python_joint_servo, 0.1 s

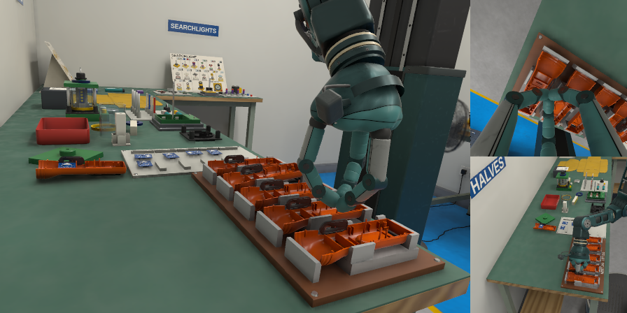R joints -52 5 96 27 -71 135, 278 328 74, 0 0 -100, 8 -100 0, 0, tips 0 -6 149, 7 4 146, -7 4 146. Torso joints 799. Base. Camera 537 634 225, -35 -90 -27, -94 34 8
arm.servo_j([-0.904, 0.088, 1.670, 0.479, -1.247, 2.355])
arm.gripper.move(0.000)
arm.move_thumb(0.000, -0.006, 0.149)
arm.move_index(0.007, 0.004, 0.146)
arm.move_middle(-0.007, 0.004, 0.146)
torso.move(0.799)
base.move(0.000, 0.000, 0.000)

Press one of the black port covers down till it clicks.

arm.servo_j([-0.904, 0.088, 1.667, 0.479, -1.245, 2.354])
arm.move_thumb(0.000, 0.001, 0.147)
arm.move_index(0.001, 0.001, 0.146)
arm.move_middle(-0.001, 0.001, 0.146)
